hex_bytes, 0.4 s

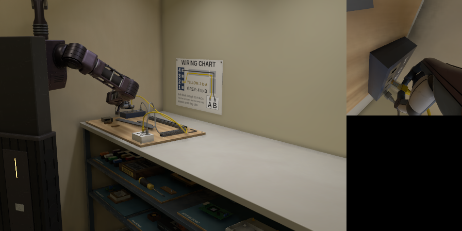R -246 369 2080, 85 27 45, -51 23 83, 4, tips 15 25 91, 16 45 92, 5 38 52, -9 36 47, -18 35 43. Base. Camera 1287, 0 20 98, 100 0 0

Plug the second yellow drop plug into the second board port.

82380880D800800800FFF800800800800800800800800800800800800800800800800800800
